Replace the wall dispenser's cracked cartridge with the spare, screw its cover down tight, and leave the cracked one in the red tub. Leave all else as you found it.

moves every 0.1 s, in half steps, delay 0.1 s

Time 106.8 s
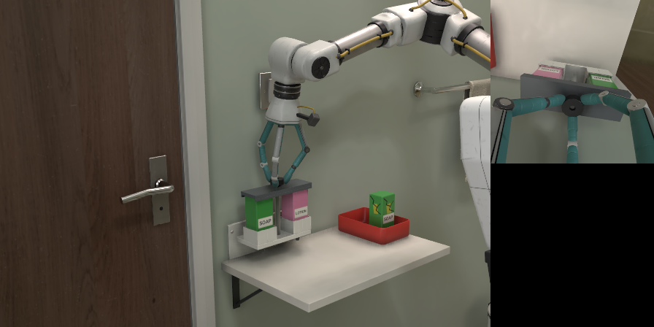C512 R517588602489598515401491489026t500482698i516511698m483511700e611497616

R498496496485632521500
R497496495485632521500t500511497i482488493e499470476
R497496495487632523500
R498496496487634523500e500464469
R498496496487634523500
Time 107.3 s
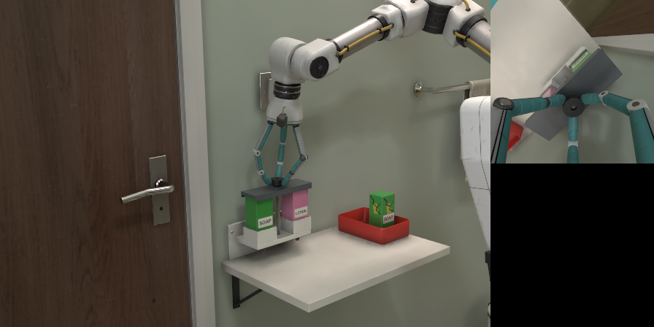C512 R517588602489598515435482574026t500483697i517511699m484511700e611490611

R498496496485632521500e498464465
R498496496487632523500t500509498i482489493m518486491
R498496496487632523500t500507499i484491494m516487493
R498496496487634523500t500506500i485492495m513489494e493464455
R500496497485634521500t500507499i484492494m514488493
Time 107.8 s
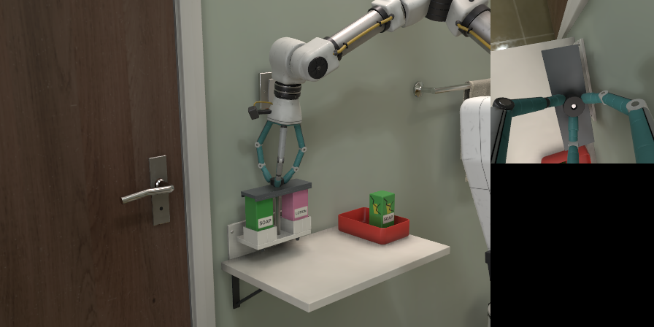C512 R517588602489598515516487598026t500482698i518511700m484511699e610484605

R500496497485632521500e489464444
R500498497486626520500t500507498i485493494m513490494e485462436
R500496497491590514500m513490495
R500496497497550507500m512490496
Rt500509498i483493494m513490496
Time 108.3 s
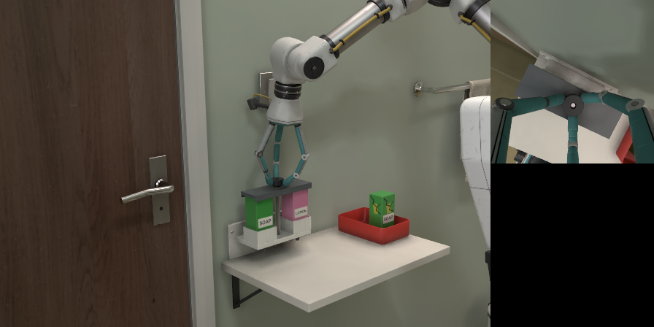C512 R516588602488598515585502552026t500481699i518511700m484510698e608476592

Ri483493493m513490495
Rt500508498i484493494m512490496
hold
Rt500504499i492497497m506495498
Rt500501500i501500500m501500500
R500498497501488498500t500499500m499501500
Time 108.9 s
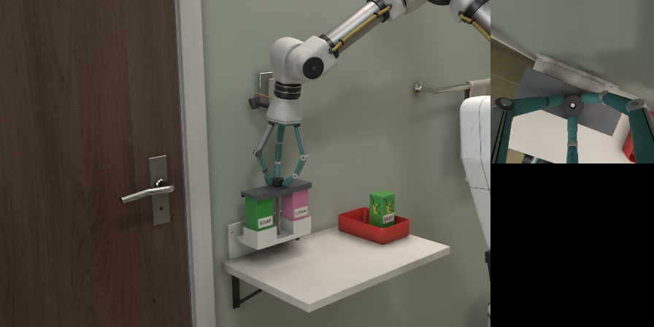C512 R516588602488598515586503550028t500480699i518511700m483510698e608476592

R500498497505464494500t500498500i501501500m499501500e501510514
R500500497509434489500t500498500i501501500m498501500
R500500497513404484500t500497500i502501500m498501500
R499498494514382483500t500496500i504502500m496502500e508534553
R500498497515372481500t500496500m497501501
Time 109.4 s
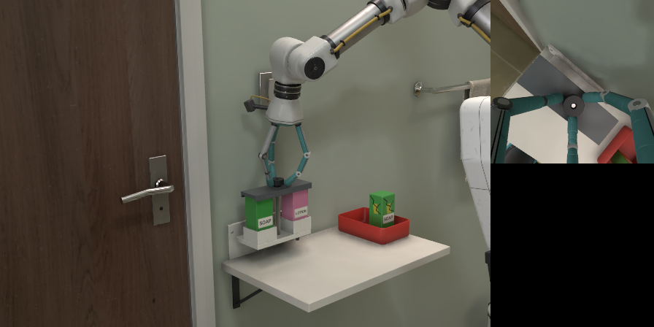C512 R516588602488598515553493585035t500476699i521513700m480512698e609480598

R500498497516368480500m497501501e508540553
R500498497516368480500
R500500497516368480500e503540544
R500498497516368480500
R500498497516368480500e502536535
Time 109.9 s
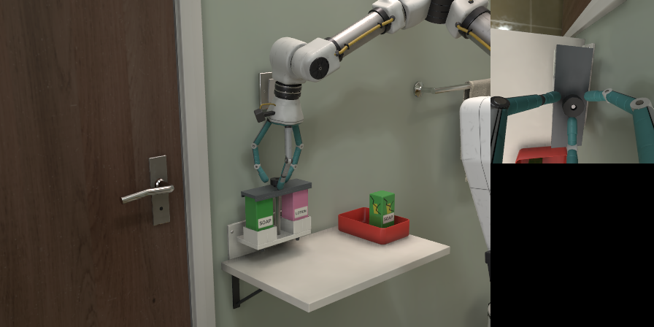C512 R516588602488598515470482594040t500474699i523514700m477513699e611486606

R500498497515368479500
R500498497515368479500e499536530
R500498497516368480500
R500498497516368480500
R500500497516368480500e497534523
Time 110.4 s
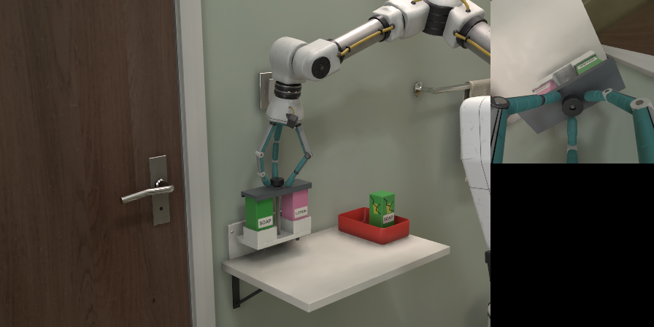C512 R516587602488598515403485519040t500474699i523514700m477513699e612494614

R500500497516368480500
R500498497516368480500e498530519
R500498497516368480500
R500498497516368480500e497528516
R500498497516368480500
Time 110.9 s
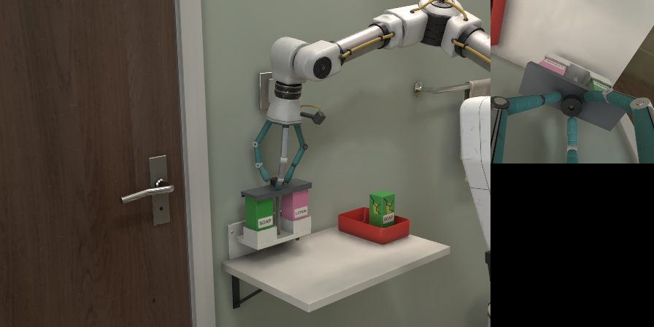C512 R516588602488598515421500438040t500474699i523514700m477513699e612499618

R500498497518366478500e498522512
R500498497518366478500
R500498497516368480500
R500500497516368480500e500524513
R500500497516368480500
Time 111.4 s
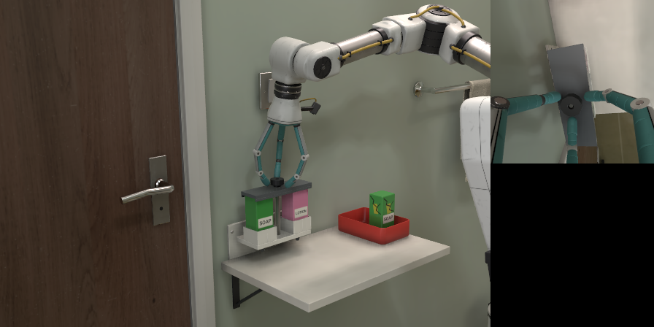C512 R516588602488598515514517402040t500474699i523514700m477513699e611505621

R500498497516368480500
R498498496516368480500e498520509
R500498497514390483500
R500498497509430489500
hold
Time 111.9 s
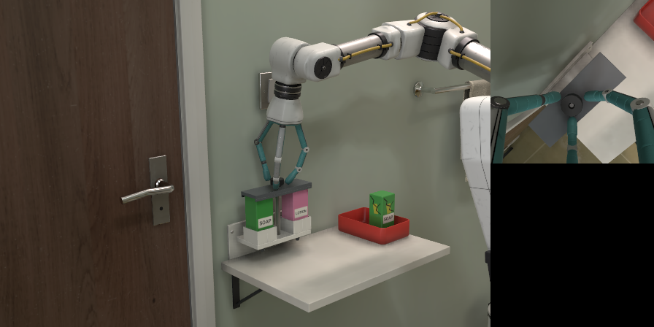C512 R516588602488598515581518444040t500474699i523514700m477513699e611508623

hold
hold
hold
Rt500502500i497498500m502499500
Rt500504500i495497500m504498500
Rt500504500
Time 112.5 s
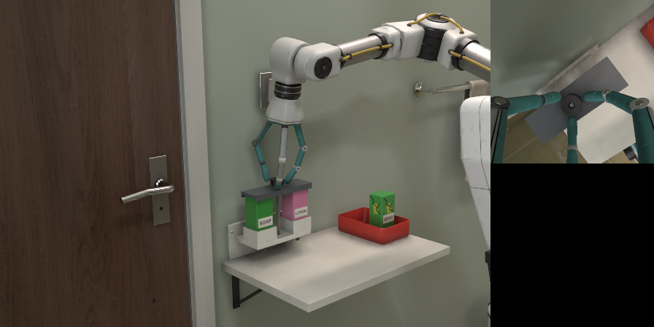C512 R516588602488598515585518451038t500475699i522513700m478513699e611509623

R500498497500504500500t500504500i495497500m504498500
R500498497497524503500t500504500m503498500
R500498497494550508500t500502499i496497498m503498499
R500500497491582514500t500506498i490494496m508495497e501490496
R500500497489608517500t500511496i484492494m513492495
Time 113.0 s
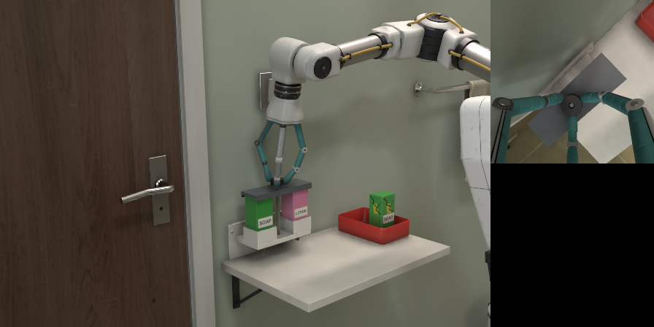C512 R516588602488598515576518437029t500478699i518510700m483510699e611509623

R500498497486624520500e499478489
R500498497484630520500i486493495
R500496497484632520500
R500498497484632520500e500482490
R498498496485632521500i487493496m513492495
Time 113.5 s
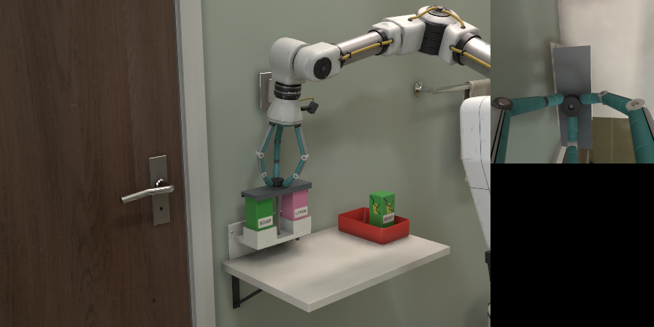C512 R516588602489598515497515401027t500480698i516510698m483510699e611505621

R501498496485632521500e499476486
R501498496485632521500
R500498497484634520500e501476486
R500498497484634523500
R498498496485634521500e501474483
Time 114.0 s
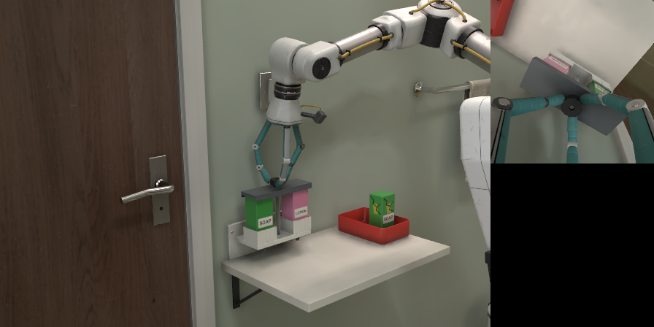C512 R516588602489598515412497453026t500481698i516510699m483511699e611499617

R499498494485632521500t500507499m514491494
R498498496485632521500e501472480
R498498496485632521500
R501496496485632521500t500509498i485491495m517489493e500466474
R501496496485632521500t500507499i487492496m514490494
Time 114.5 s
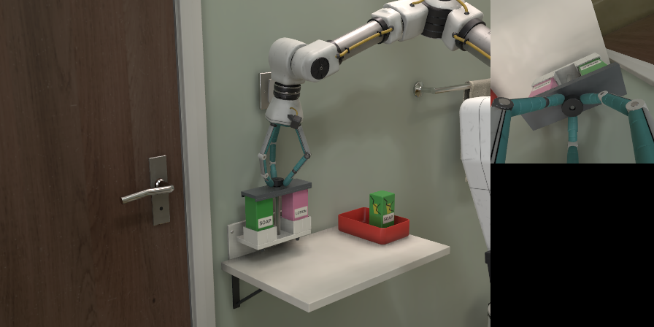C512 R516588602489598515408484535026t500481698i516510699m483511699e611494614

R500496497485634521500t500508498i484491494m516488493
R500496497485634521500t500510498i482489493m518487492e498468470
R500498497485634521500t500511497i479488491m520485491
R501496496487632523500t500506498i485492494m513489494e497460459
R501496496487632523500t500506499
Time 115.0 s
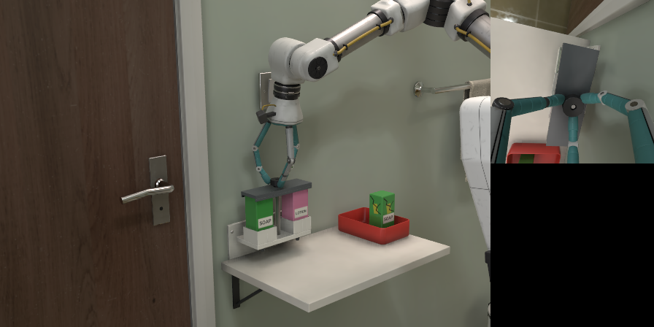C512 R516588602489598515488484598026t500481698i517510700m484511699e610486606

R499496494485632521500e492462452
R499496494485632521500t500508498i482492493m514489494
R499496494485634521500t500510497i479491492m515487494
R499496494486626520500t500512496i477490491m517486493e486464437
R498496496490592515500
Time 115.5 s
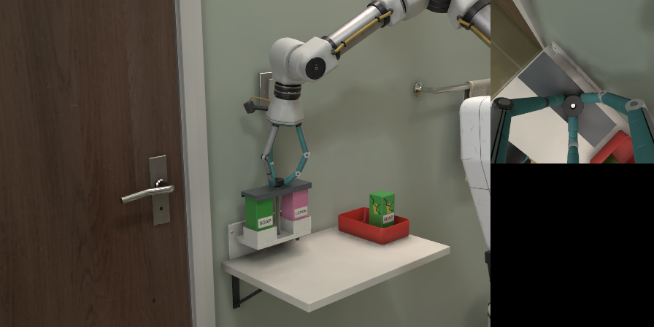C512 R516588602489598515567497574026t500481698i518510700m485511698e609480598

Rm516487494
hold
hold
hold
hold
Rt500506499i488495496m508493498
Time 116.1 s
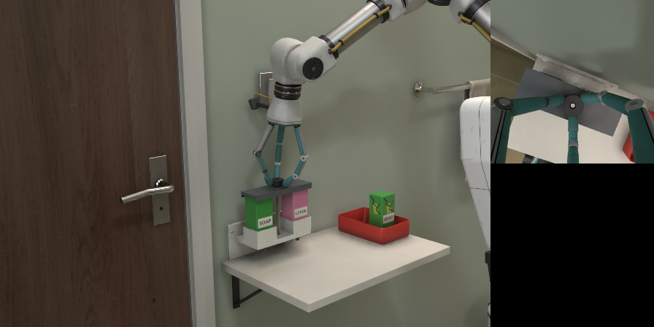C512 R516588602488598515587503550026t500481698i517510700m485510698e608476592

R498498496503496500500t500499500i500499500m500500501
R498498496505476497500i501500500m499500500
R500498497506450492500t500498500i501501500m499500500e502514523
R500500497510416488500t500498500i501501500m499500500
R500500497513392484500t500497500i502501500m498501500
R500498497515376481500i503501499m498502500e509536556
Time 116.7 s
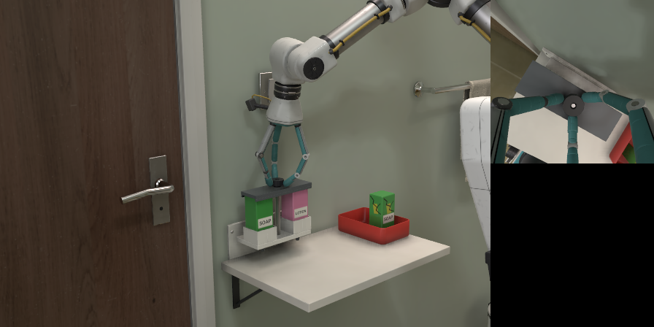C512 R516588602488598515567497574032t500478698i520512701m482511698e609479597

R500498497516370480500m499502499
R500498497516368480500i502501499m499501500e507538549
R501498498516368480500t500498501m498501501
R501498498516368480500m497500501e504538542
R500498497516368480500t500498501
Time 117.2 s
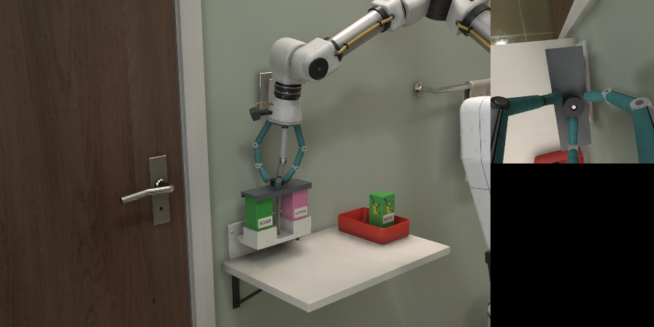C512 R516588602488598515480483596038t500475699i523513699m479513699e611486607

R500498497516368480500t500498500e503540538
R500500497516368480500
R500500497515368479500e499538530
R500500497516368480500
R500498497518368478500t500499501e500532523
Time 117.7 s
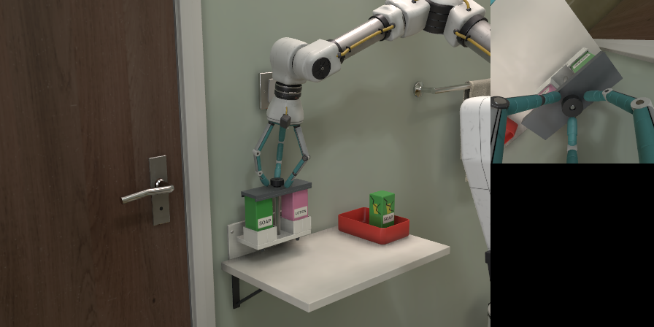C512 R516588602488598515409483537040t500474699i523513699m478513699e611494614

R500498497516368480500
R500498497516368480500e496528517
R500498497516374480500
R500498497511408486500m499501501
hold
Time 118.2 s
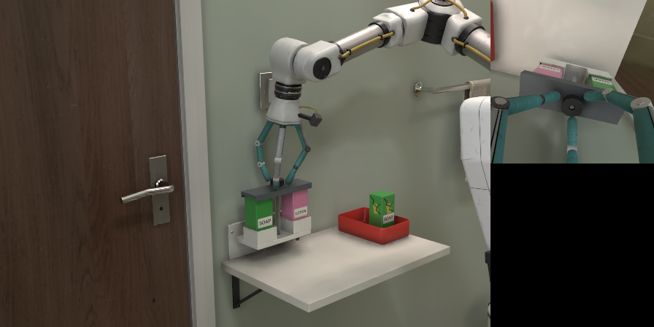C512 R516588602488598515415498448040t500473700i523513699m478513699e611499618

hold
hold
hold
hold
Rt500506500i496498501m505497500
hold
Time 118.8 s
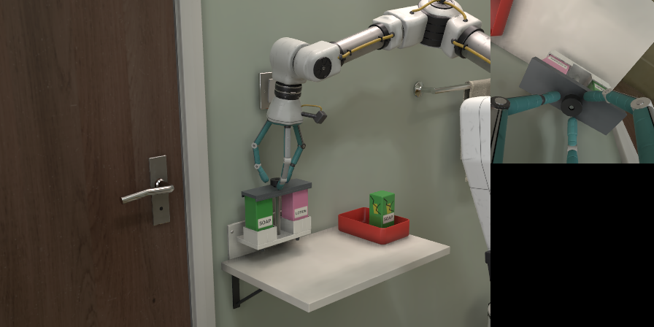C512 R516588602488598515423500437041t500473700i523513699m477514700e612500618

Rt500506500i496498500m505497500
R498500496500504500500t500505500i495497500m505497500
R498500496497522503500t500512496i485491495m515491495
R498498496495544506500t500520492i476486489m525485489
R500498497491574511500t500521492i475486489m526484488e499484489
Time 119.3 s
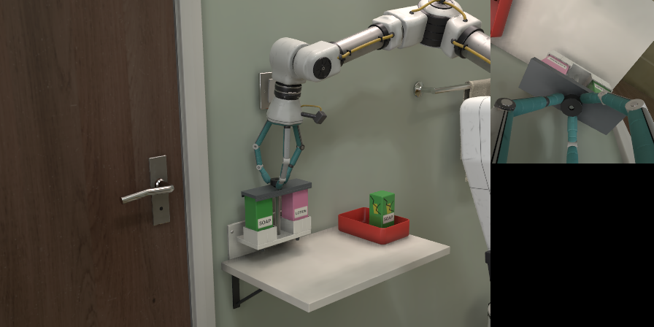C512 R516588602488598515419499442027t500480699i516509699m483511700e611500618

R500498497490596515500t500523491i473486488m527482487
R501496496488612518500t500528489i466483484m533478483
R498496496488616518500t500528489i464481483m534476482e498474480
R498496496485618519500t500530488i462480480m537474479
R498496496485618519500t500533486i456477476m541471475
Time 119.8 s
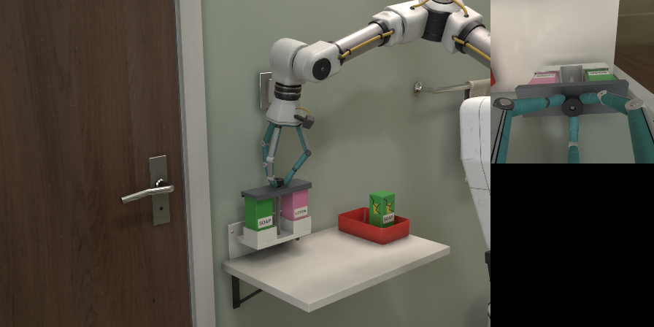C512 R517588602489598515401487508025t500482698i517509699m484512699e611494614

R498496496486620520500t500537484i451475471m545467471e499474479
R498496496486616520500t500538483i449474469m547465469
R497496495489604517500i447475468m545463469e497472475
R497496495490588515500i446477468m543462470
R495494496493570512500i444480468m540459470
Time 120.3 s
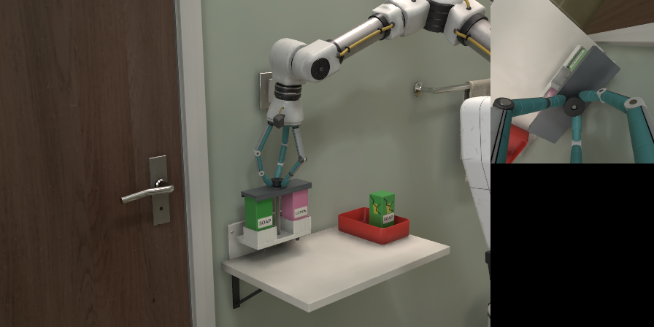C512 R517588602489598515434481573024t500484697i520506699m489515698e611490611

R494494495494558511500
R494494495495546509500i442483467m537456470
R495494496497536507500e502490491
R495494496498524506500t501537484i441484467m536455470
Rt501537484i440485467m535454470
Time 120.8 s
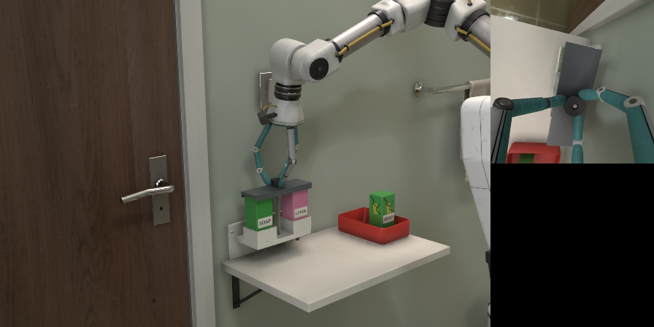C512 R517588602489598515472483594024t500484697i521505700m491516698e610487607

Rt501536484i439486466m535453470
Rt501536484i439486466m535452470
Rt501536484i438487465m534451469
Rt501536484m534450469
Rt501519494i466489486m520473488
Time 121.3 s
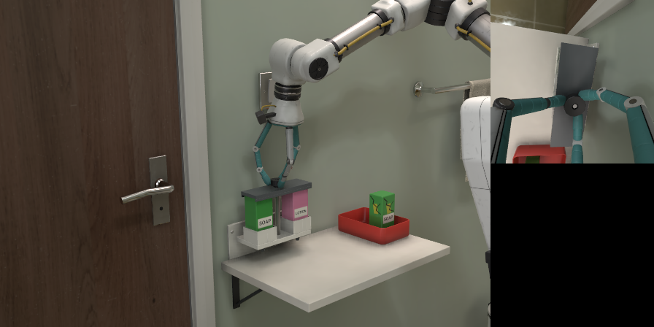C512 R517588602489598515475483595024t500484697i520506700m490516698e610487607

Rt500499500i500499500m501500500
Ri501500500m499501500
Rt500499500i501502500
R495496496t500499500m498500500
Rt500499500i502502500m499500500
R500488497t500490501i507506499m489501500
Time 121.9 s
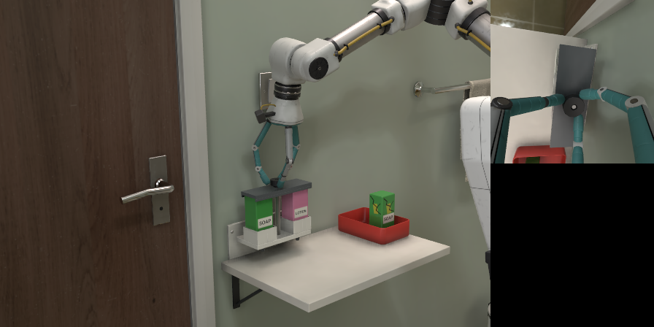C512 R516588602489598515476483595031t500480697i522507700m487519699e610486607

R503470493t500483501i510510499m481503500
R510450485t500479502i512512500m478504501
R519438474t500485501i511509500m485504501
R531432458t500493501i507505500e532460482
R544432443t500498500i503503500m497500500
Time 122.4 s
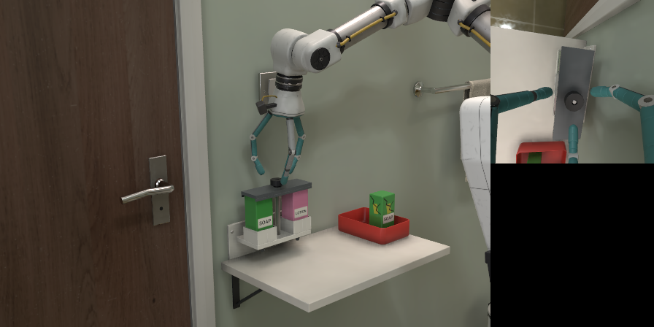C512 R518580600488598515476483595073t500457699i537520700m463523700e614482605

R553436432
R552440429
R545448438
R535460451
R524472468e517482488
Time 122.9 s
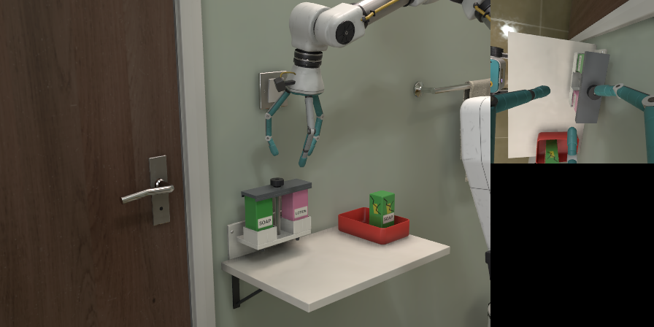C512 R528568587488598515476482595076t500456699i539522700m461522700e622473601

R512486482
hold
R499498494500500500500
hold
hold
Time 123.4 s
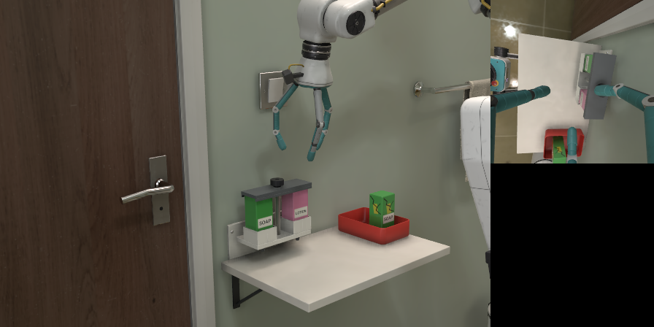C512 R530566584488598515476483595076t500456699i539522700m461522700e624472600

hold
hold
hold
hold
hold
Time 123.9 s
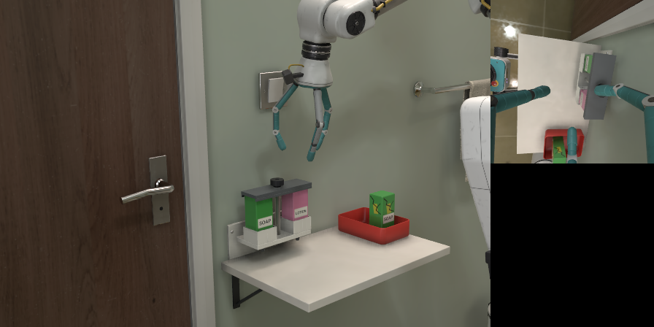C512 R530566584488598515476482595076t500456699i539522700m461522700e624472600

hold
hold
hold
hold
hold
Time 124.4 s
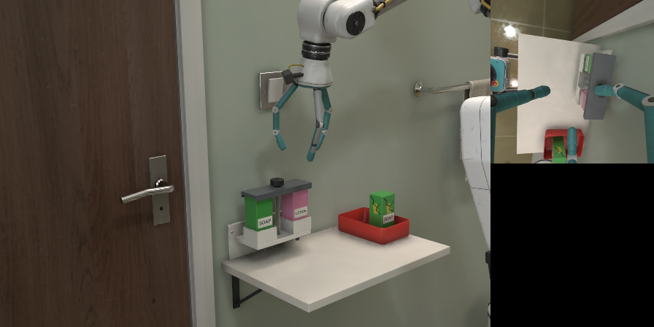C512 R530566584488598515476482595076t500456699i539522700m461522700e624472600

done
